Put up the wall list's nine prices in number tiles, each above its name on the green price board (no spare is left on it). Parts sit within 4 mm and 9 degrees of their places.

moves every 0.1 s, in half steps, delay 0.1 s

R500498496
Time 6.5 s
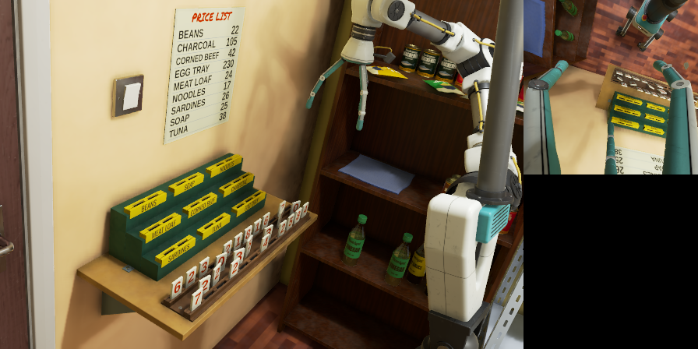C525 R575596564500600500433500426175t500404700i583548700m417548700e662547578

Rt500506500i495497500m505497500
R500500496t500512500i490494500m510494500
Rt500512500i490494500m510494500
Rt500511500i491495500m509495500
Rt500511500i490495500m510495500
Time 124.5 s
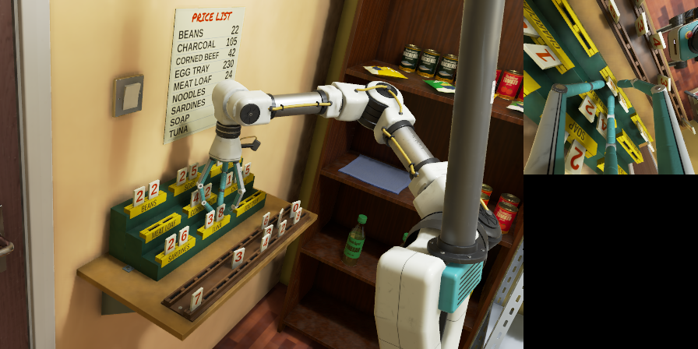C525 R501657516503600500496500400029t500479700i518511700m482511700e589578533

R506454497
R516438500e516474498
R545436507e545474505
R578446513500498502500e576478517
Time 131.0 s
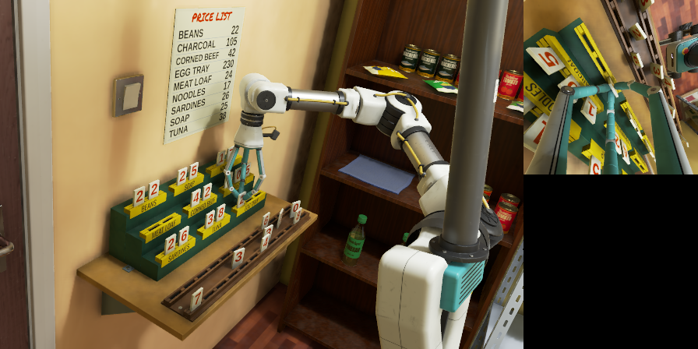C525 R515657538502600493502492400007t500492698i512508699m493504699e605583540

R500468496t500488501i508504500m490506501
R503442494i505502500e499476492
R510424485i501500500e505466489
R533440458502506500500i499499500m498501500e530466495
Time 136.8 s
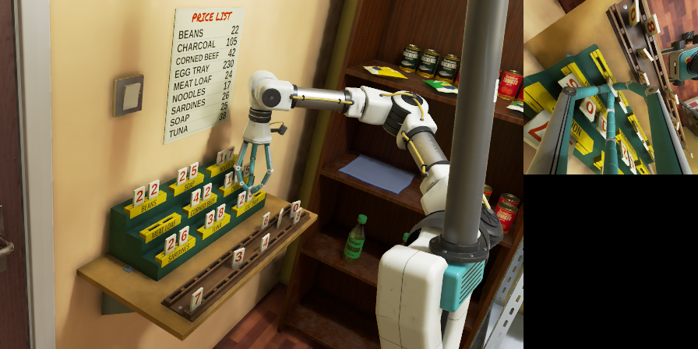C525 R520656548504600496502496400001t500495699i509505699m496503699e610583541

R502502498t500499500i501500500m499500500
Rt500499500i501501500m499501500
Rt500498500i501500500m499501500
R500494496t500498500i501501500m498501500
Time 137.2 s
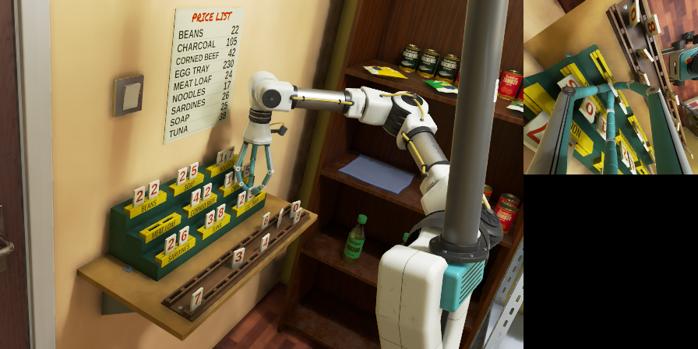C525 R521657548504600496502496400006t500493699i511507700m494503699e610583541

R500486496t500493500i504502500m494504500
R500474496t500488500i509505499m489507500
R506454497i507503499
R516440500i502501500
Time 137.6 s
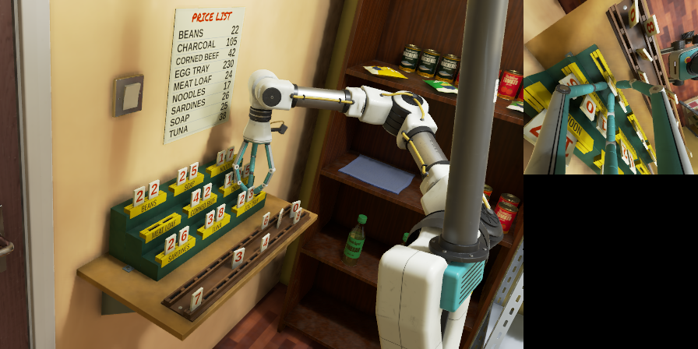C525 R521655548504600496502496400023t500483699i517510699m485508699e610583541

R545448509500508500500
R578468515502518502500e575496507
R605500522504526502500e608512510
R620524524504532504500e620524512
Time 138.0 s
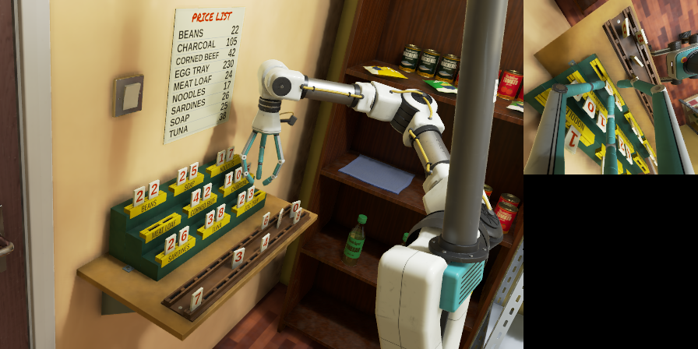C525 R527648550503600497498497400028t500480699i518510700m482510699e615581541

R624542524504534502500e624536508
R619550522502534502500e619540502
R607550520502530502500e607544500
R588546514502524502500e590540496
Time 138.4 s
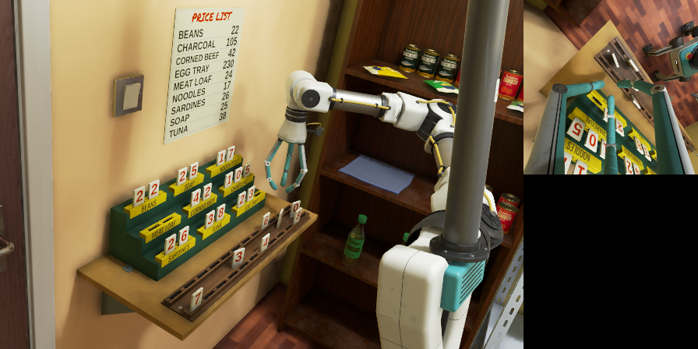C525 R545655554501600498480499402028t500480699i518510700m482510699e634585542

R561538509502518502500
R537530504502512500500
R518518500
hold
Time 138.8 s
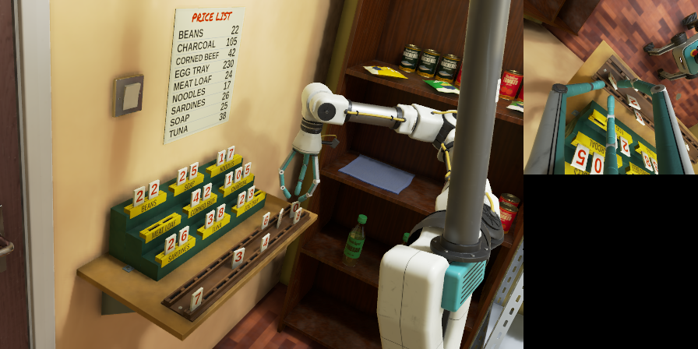C525 R555661556500600499471499404028t500480699i518510700m482510699e646590542

hold
hold
hold
hold
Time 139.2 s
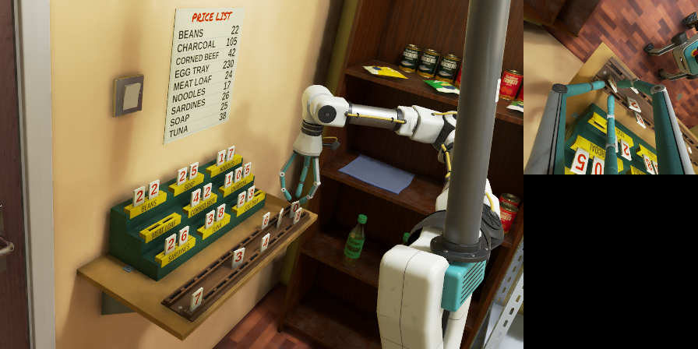C525 R556662556500600499470500405028t500480699i518510700m482510699e646590542

R500512496t500504500i495497500m504497500
R499524494
R499530494t500504500i495497500m504498500
R500526496t500504500i495497500m504498500
R500516496t500504500i495497500m504498500
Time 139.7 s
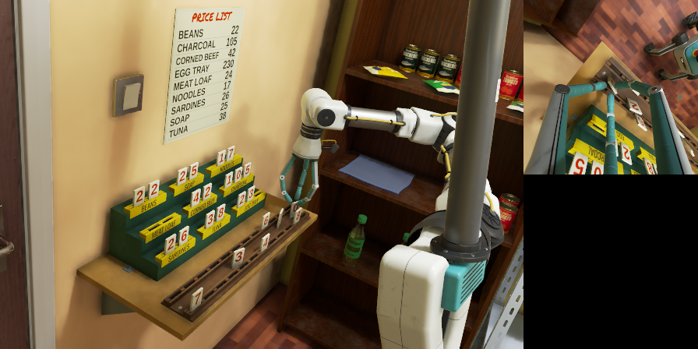C525 R555665556500600499470500405018t500484699i513507700m486508699e646591542

Rt500504500i495497500m504498500
R500504498t500504500i495497500m504498500
Rt500499500i500500499m504498500
R502496498t500499500i500500499m505497500
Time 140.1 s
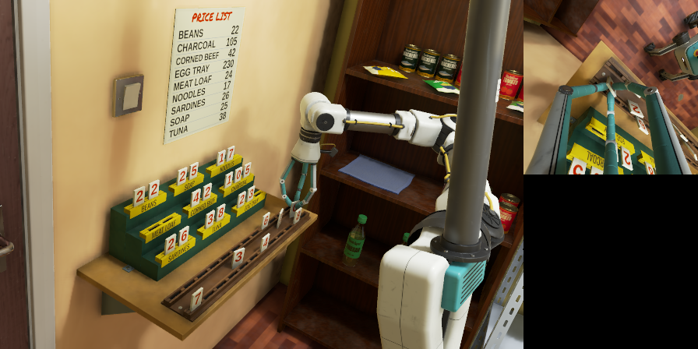C525 R555667556500600499470500405009t500489700i508505700m490505700e646592542

R500484498m505497499
R496462498m502499499
R484440498500498500500t500506498i492496497m508496496
R456428501500488498500t500511496i485492494m514493494
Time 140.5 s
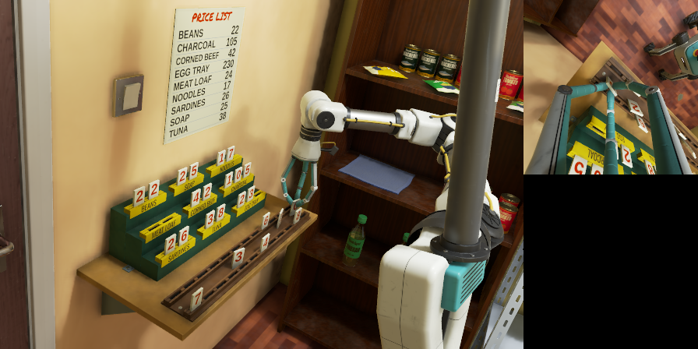C525 R555664556500600499470499405008t500488699i510505700m493504700e646592542

R424424503498476498500t500513495i481490492m517491492e414454504
R392434504498466496500
R374444505498462496500
R376460504498464496500
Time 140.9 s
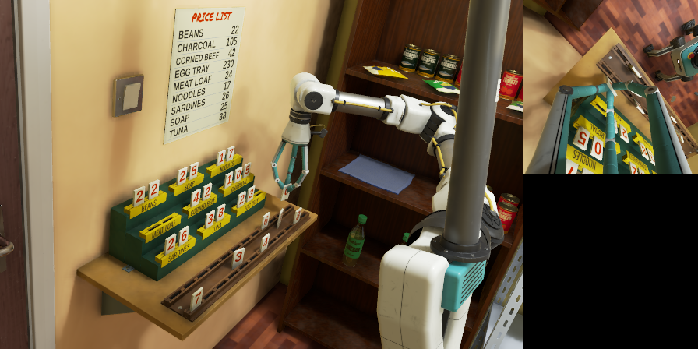C525 R544654557502600498482499402002t500492698i509504699m495501698e636586542

R390474505498468496500
R422492503498476498500
R452506500
R478510499
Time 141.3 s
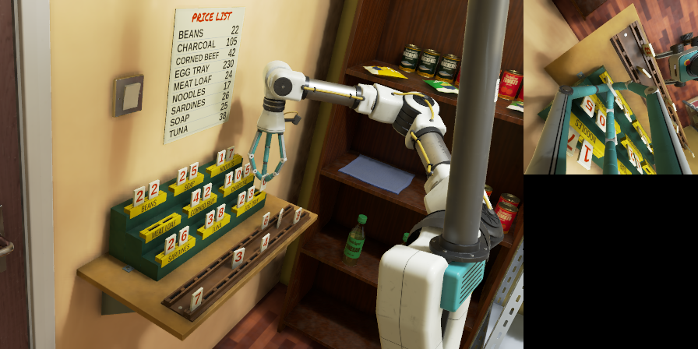C525 R528651558504600497498497400002t500492698i509504699m495501698e617582542

hold
hold
hold
hold
R500502498494502499500e486502500
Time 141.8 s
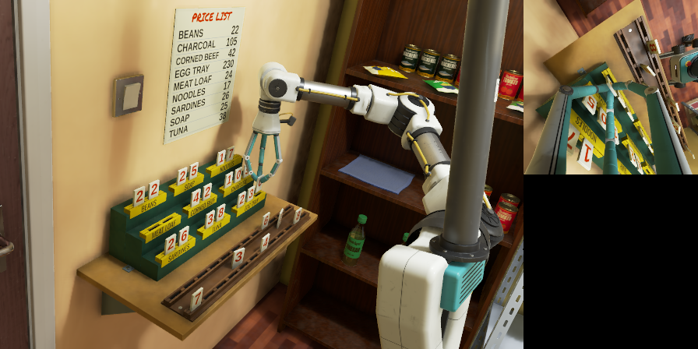C525 R526652558504600497499497400002t500492698i509504699m495501698e614583542

R500506500490502497500e482506500
R500512500490502497500
R500516498
R500518498
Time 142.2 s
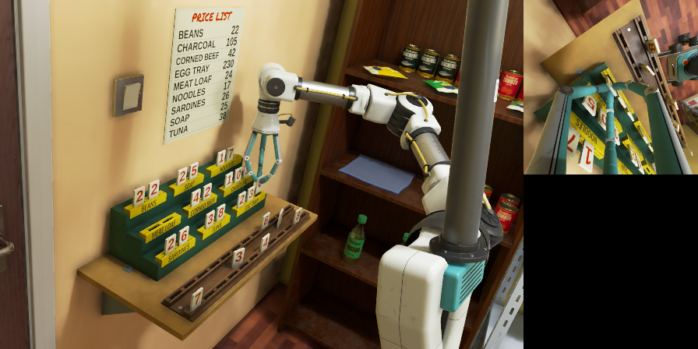C525 R526653558505600493499493400002t500492698i509504699m495501698e613583542

R500516496
R500512498
hold
hold
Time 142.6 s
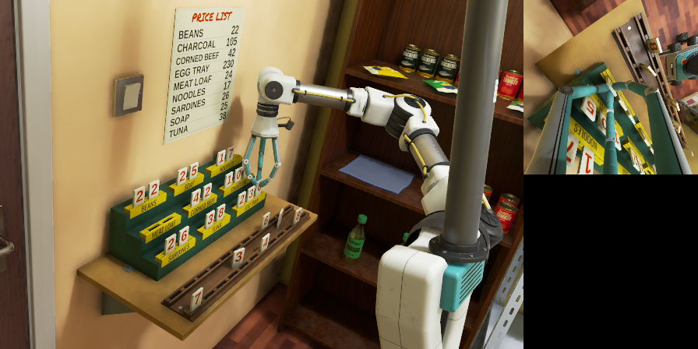C525 R526656558505600492498492400002t500492698i508504699m495501698e613585542

R502498496
hold
hold
R500498498i483491493
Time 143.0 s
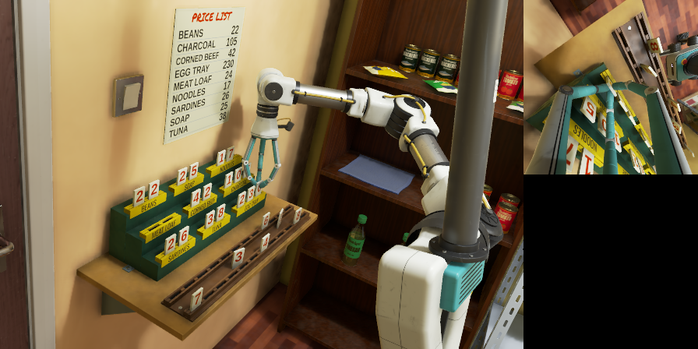C525 R526657558505600492498492400002t500492698i508504699m495501698e613585542

R500500498t500504498i489495495m509497496
Rt500495501i500501499m497504500
R500502496t500489502i508506500m489508501
R500498496t500488502i509507501m488509501
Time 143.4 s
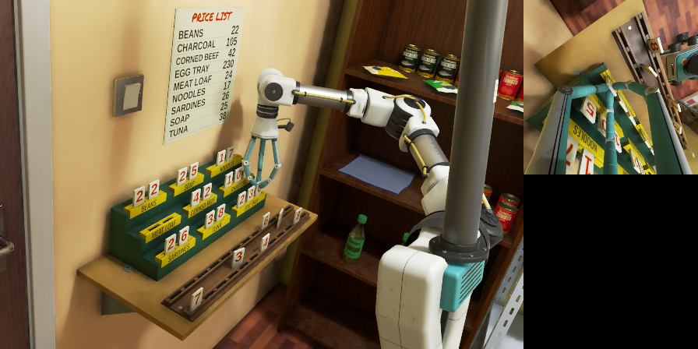C525 R526657558505600492498492400005t500490698i509504699m494502698e613585542

R502494496i508505501m490506501
R502484496t500498500i503502500m497502500
R502470496
R502448496e493478493
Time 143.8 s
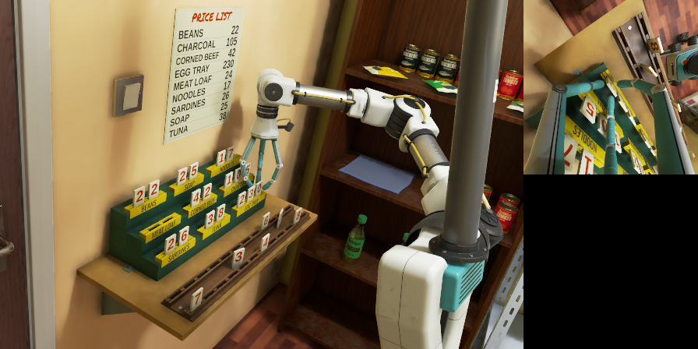C525 R526657558505600492498492400029t500479700i518511699m482511699e613585542

R507432489
R528442467502492502500
R551468440504482504500
R571514421507472505500e592512512
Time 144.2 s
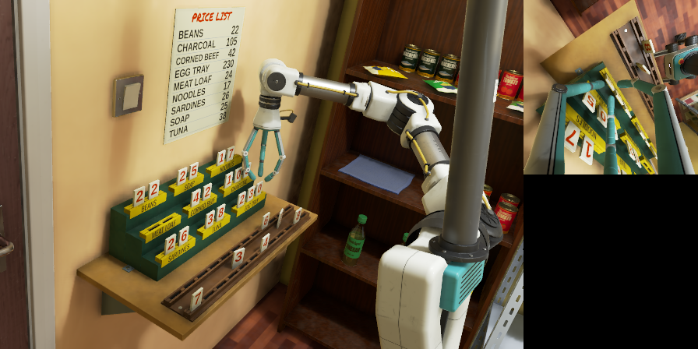C525 R527649557505600492499492400029t500479699i518511699m482510699e614581541

R578548412509466507500e602526510
R573566417509466507500e596534509
R562566428507470507500e581536507
R544556447505478506500
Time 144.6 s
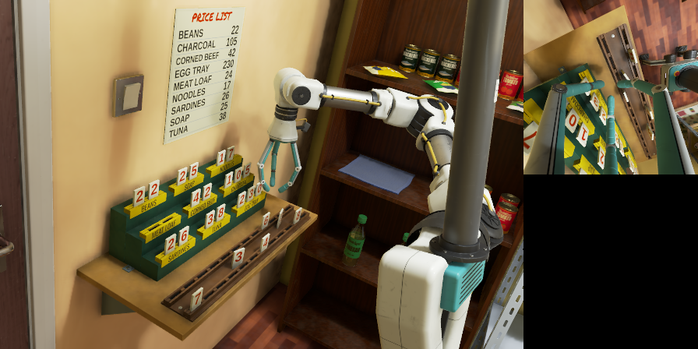C525 R539654544502600498517498401029t500479699i518511699m482510699e631585543

R526544465502486504500
R512528481
R505514491500496500500
hold
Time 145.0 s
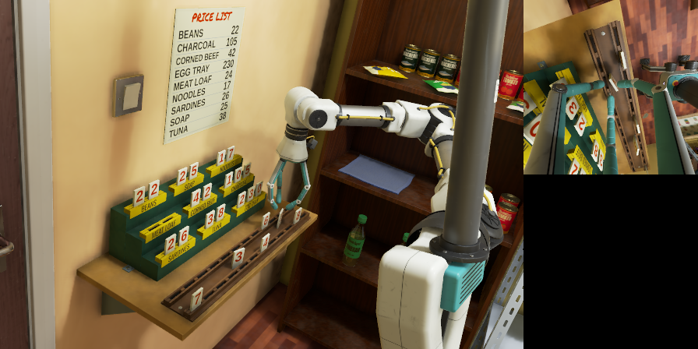C525 R543661539500600500524500403029t500479699i518511699m482510699e635587543

hold
hold
hold
hold
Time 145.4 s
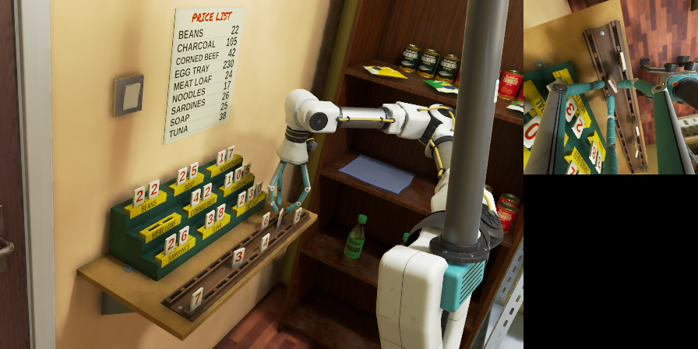C525 R544662539500600500525500403029t500479699i518511699m482510699e635588543

hold
hold
R500510496500498500500t500505500i497498500m504498500
R499522494
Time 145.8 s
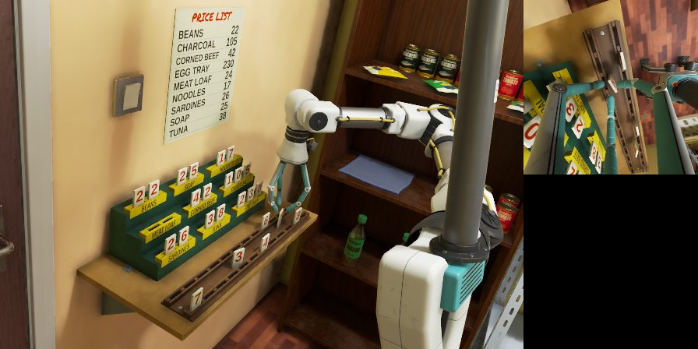C525 R544662539500600500525500403029t500479699i518511699m482510699e635588543

R501526494t500505500i497498500m504498500
R502522496t500505500i497498500m504498500
Rt500505500i497498500m504498500
R500508498t500505500i497498500m503498500
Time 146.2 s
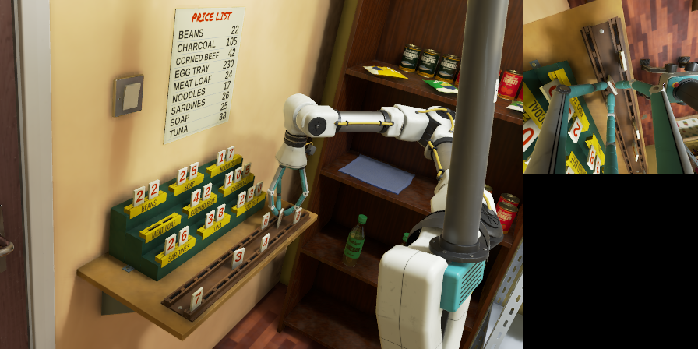C525 R544665539500600499526499403018t500486699i514508699m487508699e635589543

R500504498t500505500i497498500m503498500
R500504498t500505500i497498500m503498500
Rt500505500i497498500m504498500
Rt500499500i501500500m504498500
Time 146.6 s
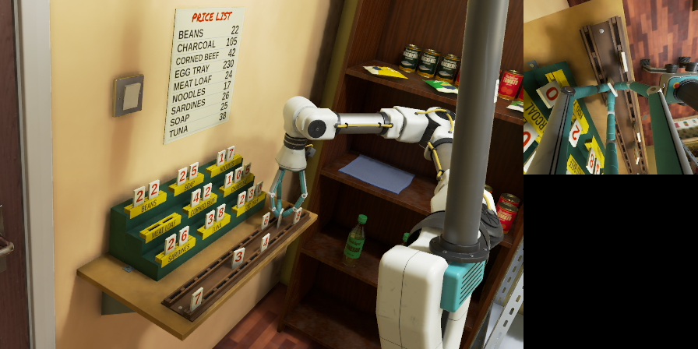C525 R544667539500600499526499403007t500492700i511506699m491505699e635590544

R500492496t500499500m504498500
R500480496m504497500
R497456494t500502499i498499499m501499499
R491434491t500507497i491496497m507496496e491474495
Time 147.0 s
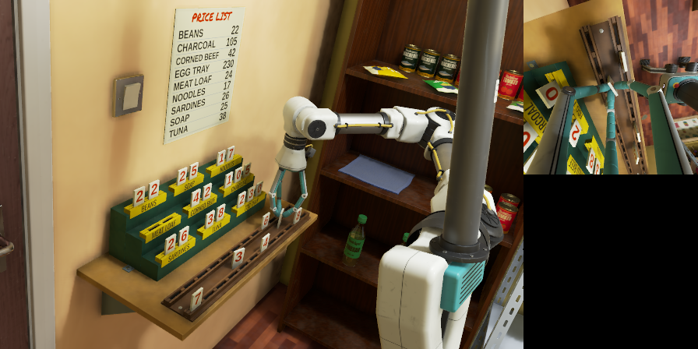C525 R544666539500600499526499403006t500492700i512506699m495503700e635590544

R473416477500502500500t500512495i485492494m513493493e471456491
R449408458500504500500t500513495i483491493m516491492
R420420437500508498500
R398440421500510498500
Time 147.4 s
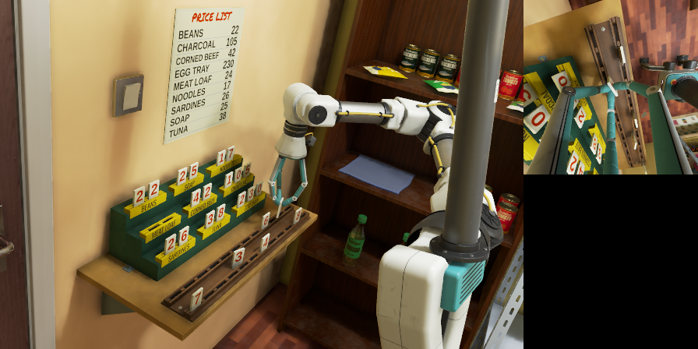C525 R541656537500600499525499403001t500495698i510505699m496503698e632584542

R385460411500512498500e377456480
R380468405500512498500e372458473
R378472403500512498500e369462465
R378472403500512498500e366470459
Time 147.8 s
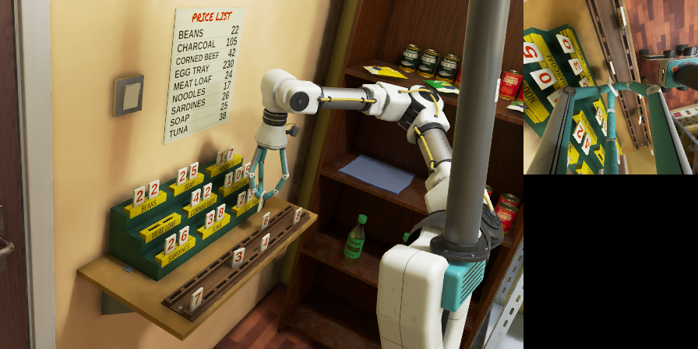C525 R523647523502600499519499402001t500495698i510505699m496503698e609575538

R376474404500512498500e368478453
R378474403500512500500e371480446
R378474403498512500500e372482438
R378476403498512500500e371486430
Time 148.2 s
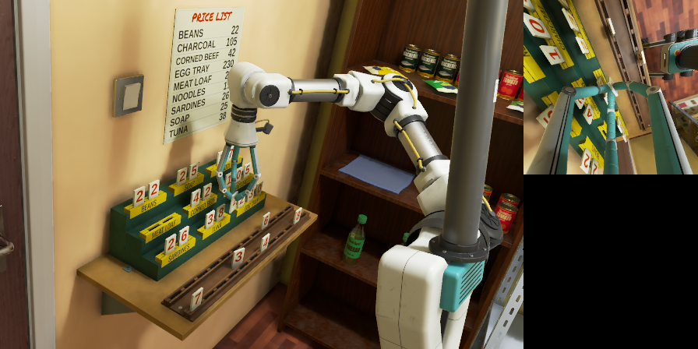C525 R507644511503600499513499401001t500495698i510505699m496503698e594572532

R378474403498512500500e372492424
R378474403500512500500e373496414
R378474403500512500500e378500405
R383476407500512500500
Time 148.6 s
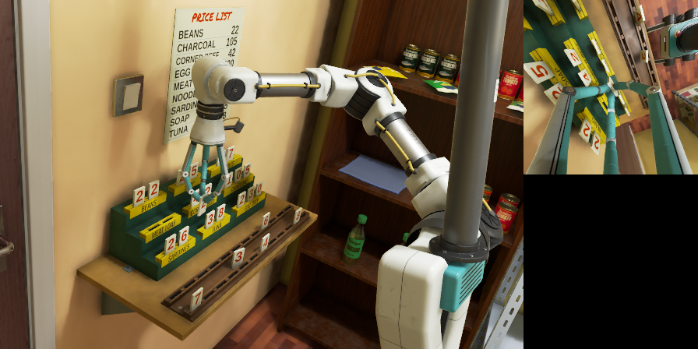C525 R488641496504600498507498400001t500495698i510505699m496503698e575569520

R393486414500510500500
R409498426500510500500
R437512447e437524441
R464522468e462520466
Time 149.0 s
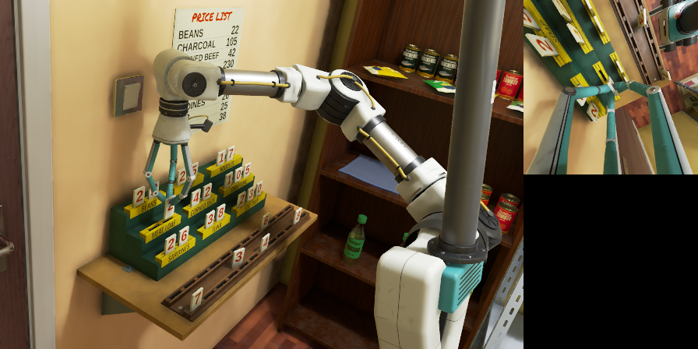C525 R471638483504600498501498400001t500495698i510505699m496503698e558571506

R484518484e482510484
hold
hold
hold
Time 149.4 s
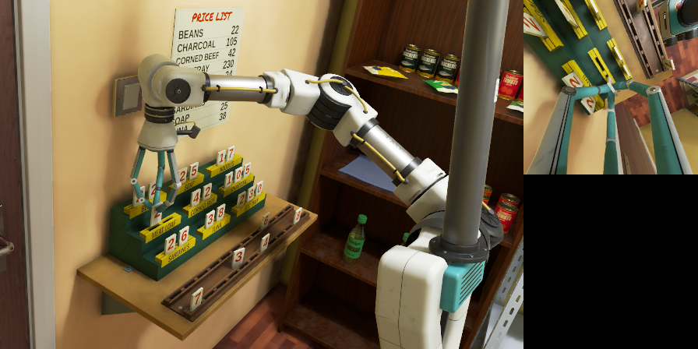C525 R467641479504600498500498400001t500495698i510505699m496503698e554572501

hold
hold
R498500500504506500500
R494504505506510499500
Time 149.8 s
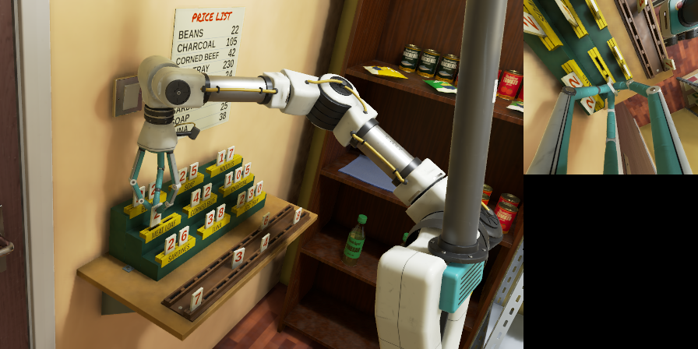C525 R466641479504600498500498400001t500495698i510505699m496503698e554572501

R494506503
R496508500504506500500
R500512498
R502516498
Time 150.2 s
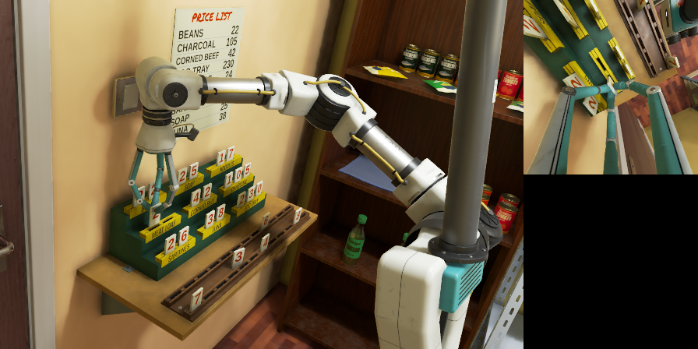C525 R466642480504600500495500400001t500495698i510505699m496503698e553572500

R502518498
R502516498
R500512498
hold
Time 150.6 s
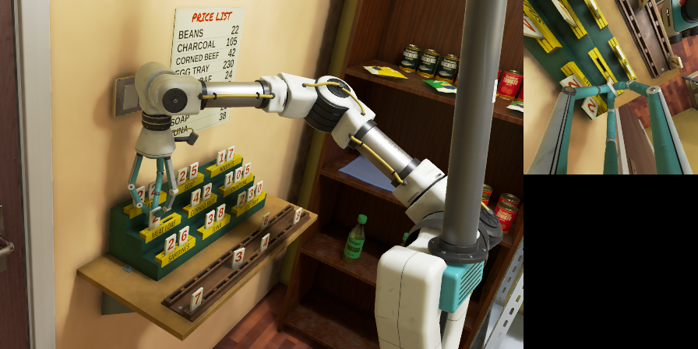C525 R466645480504600500495500400001t500495698i510505699m496503698e553574501

hold
hold
hold
Rt500509496i486492494m512492494
R502500498t500499499i494497498m502498498
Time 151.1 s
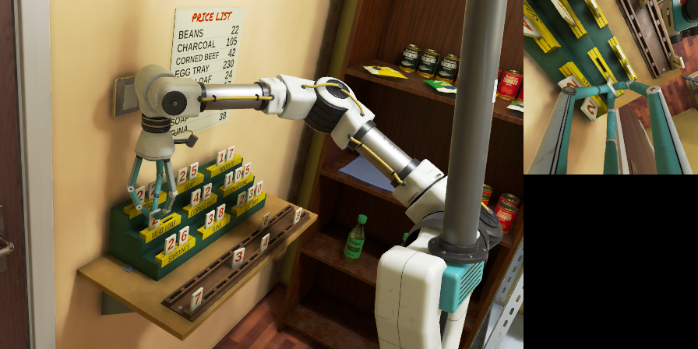C525 R466646480504600500495500400001t500495698i510505699m496503698e553574501

R502502498t500488501i504503500m490505501
Rt500485501i508505501m487508501
Rt500486502i508506501m486509502
R500496496t500495501i505503501m494504501
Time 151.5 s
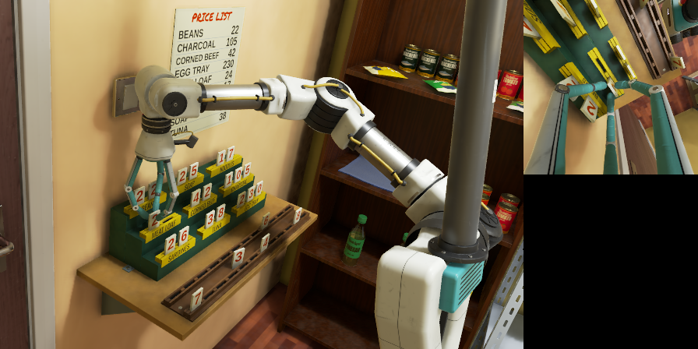C525 R466647480504600500495500400023t500482699i515509699m485509699e553574501

R500486496i501501500
R502474498m501499500
R508452499
R521438504e514474500
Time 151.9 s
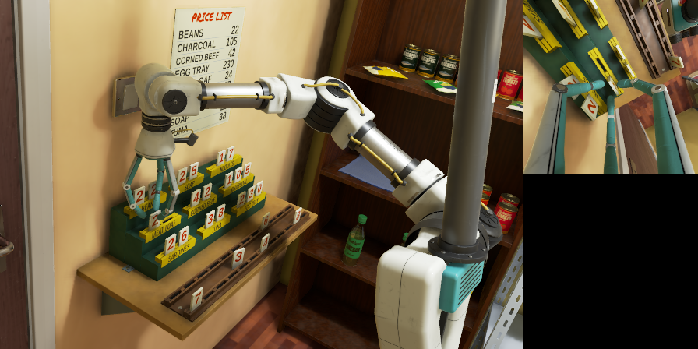C525 R466645480504600500495500400029t500479700i518510699m482510700e553574501

R550444514e539466528
R583466525e573464558
R611498536500498502500e595476588
R626524542e608486596
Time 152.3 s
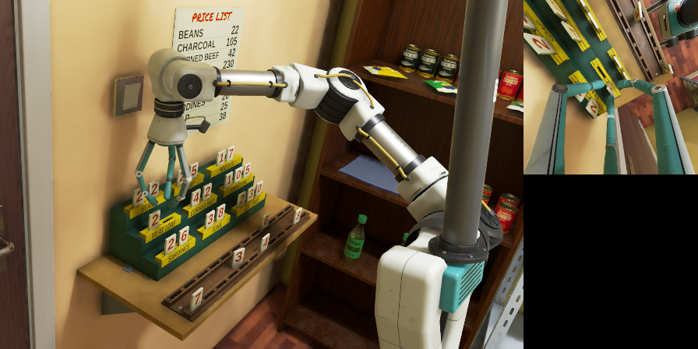C525 R475638484504600501495501400029t500479700i518510699m482510700e562567508

R632540541498496502500
R634546541
R634548541e618510583
R632548541500498500500
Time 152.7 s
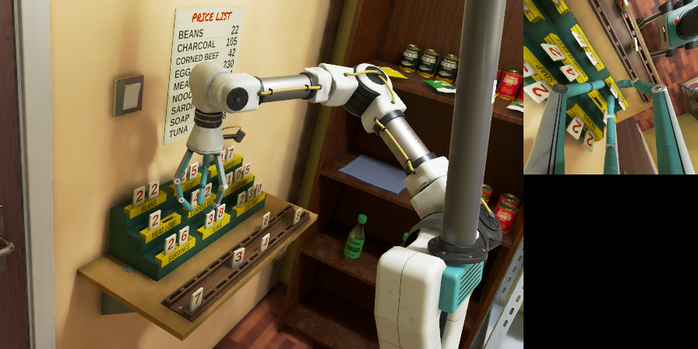C525 R492643490502600500497500400029t500479700i518510699m482510700e575567519

R632548541500498502500
R631550539
R629550539500496500500e622532558
R625548538500496500500e621534550
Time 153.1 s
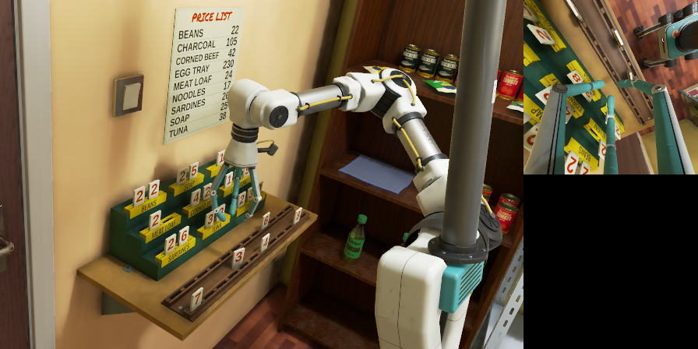C525 R512651497501600500498500400029t500479700i518510699m482510700e594569531

R613544533e611530539
R596540527498498500500
R567536520
R542530511
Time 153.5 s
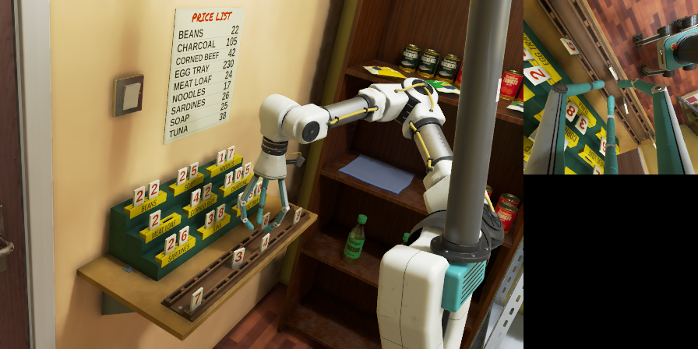C525 R529658503500600500499500400029t500479700i518510699m482510700e611573538

R521520504
hold
hold
hold
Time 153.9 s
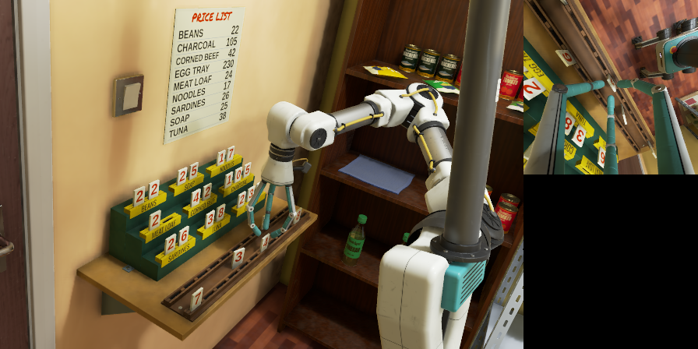C525 R533661504500600499499499400029t500479700i518510699m482510700e616576539

hold
hold
hold
hold
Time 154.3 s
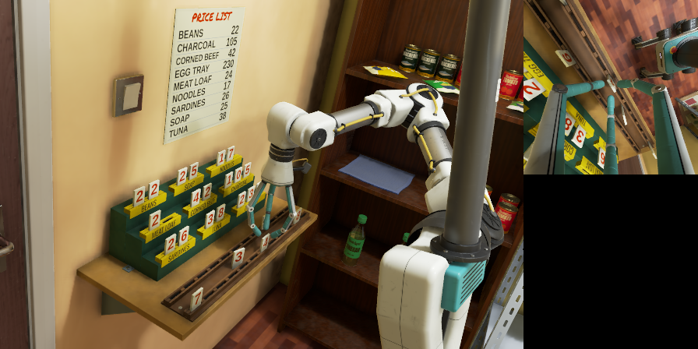C525 R533661504501600499499499400029t500479700i518510699m482510700e616576539

hold
hold
hold
hold
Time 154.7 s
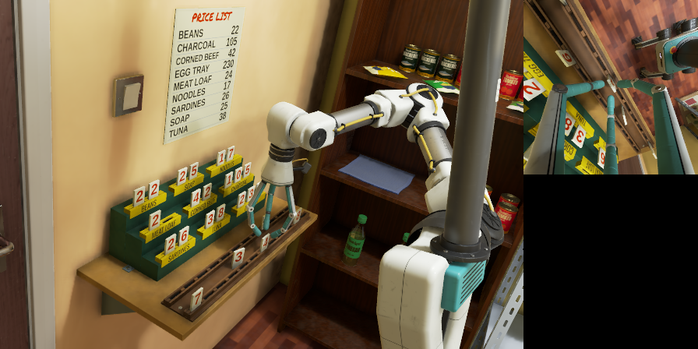C525 R533661504501600499499499400029t500479700i518510699m482510700e616576539

R500512498t500504500i498498500m503498500
R498526498t500506500i496498500m505497500
R498532500t500506500i496498500
R498528500t500506500i496498500m505497500
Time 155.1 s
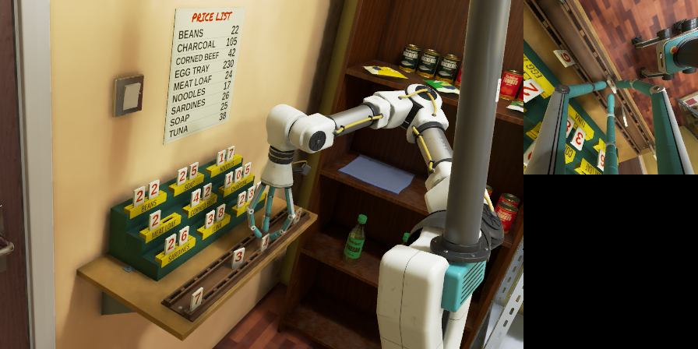C525 R532664504501600499499499400019t500485700i514509699m486508700e616578540

R500518498t500506500i496498500m505497500
Rt500506500i496498500m505497500
R500504496t500506500i496498500m505497500
Rt500506500i496498500m505497500
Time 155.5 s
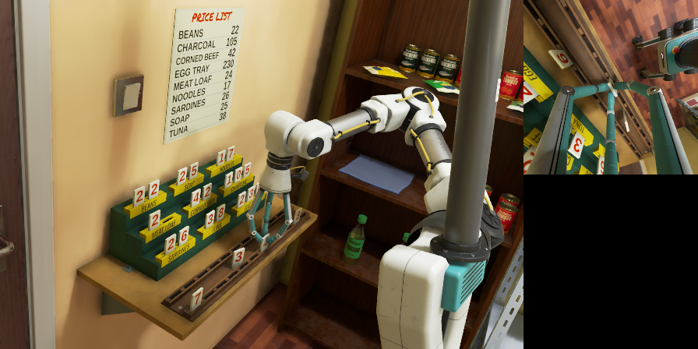C525 R532667504501600499499499400007t500492700i511507699m492505700e615579540

R500494496t500501500i501500500m505497500
R500482496t500504498i496497498m504498498
R494462497t500509496i489493495m510495495e503482494
R483440496t500514494i483490493m516491492e495472489
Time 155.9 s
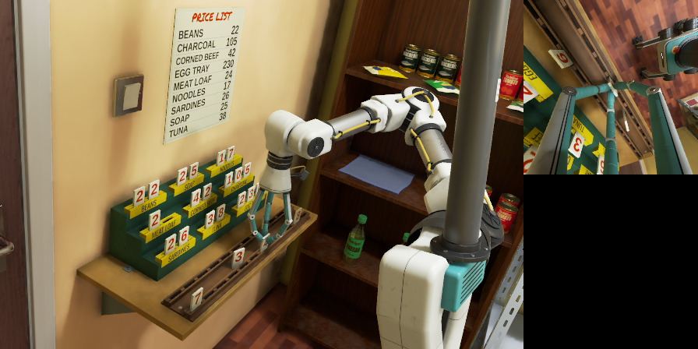C525 R532665504501600499499499400003t500494699i510506699m495503699e615579540

R456428489t500514494i482490493m517490492e468464482
R427424480e436460473
R396432472500500498500
R375440466i483489493
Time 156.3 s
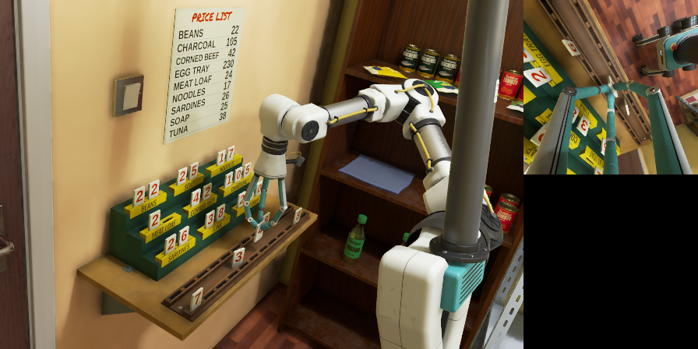C525 R526656503501600499499499400001t500496699i509506699m495503699e612574538

R365448465500500496500
R361454464e367486445
R361456464e368492439
R359456462498500500500e371496432
